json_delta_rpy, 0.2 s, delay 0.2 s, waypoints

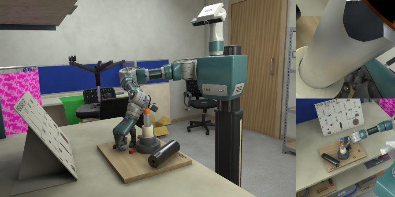R 584 -114 13, 1 1 -100, 100 7 1, 11, tips 17 29 106, 18 65 107, 6 44 71, -10 40 63, -21 39 57. Camera 1146 587 384, -70 -70 -17, -70 71 -5

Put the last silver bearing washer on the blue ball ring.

{"arm": {"position": {"x": 0.0, "y": 0.0, "z": 4.0}, "grip": 0.00, "thumb": {"thumb_x": 0.0, "thumb_y": 2.4, "thumb_z": -1.2}, "index": {"index_x": 1.0, "index_y": -5.0, "index_z": -0.9}, "middle": {"middle_x": 0.0, "middle_y": 0.1, "middle_z": -5.1}, "ring": {"ring_x": 0.0, "ring_y": 0.0, "ring_z": -3.9}, "little": {"little_x": 0.0, "little_y": 1.3, "little_z": -3.3}}}
